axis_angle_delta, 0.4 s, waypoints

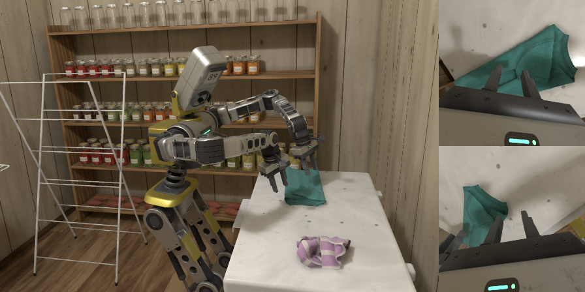R 442 -78 946, 18 22 -96, -60 -75 -28, 40. L 532 121 947, 27 7 -96, -47 -86 -19, 40. Base. Camera 724 -1401 1535, -35 89 -30, 93 36 -4

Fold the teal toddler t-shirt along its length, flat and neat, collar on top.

right position: 1.2 2.6 -2.4; rotation: -0.18 -0.36 0.92 26.3
left position: 4.0 -7.6 -2.3; rotation: -0.12 -0.22 0.97 20.7
base: 0.0 0.0 0.0
